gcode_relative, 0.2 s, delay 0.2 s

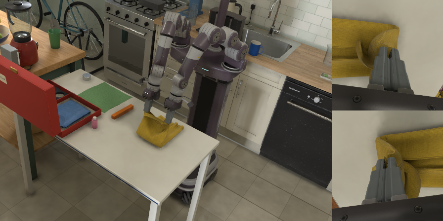R 548 -31 950, 24 0 -97, -97 0 -24, 4. L 546 111 952, 25 0 -97, 97 0 25, 4. Base. Camera 1801 858 2048, -70 -43 -58, -59 80 12

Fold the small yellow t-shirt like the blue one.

T1 G91 G1 X-15.5 Y0.0 Z-11.6 A0.2 B-2.3 C0.0 S0.0
T2 G91 G1 X-16.4 Y-1.0 Z-12.2 A-0.1 B-2.5 C-0.1 S0.0
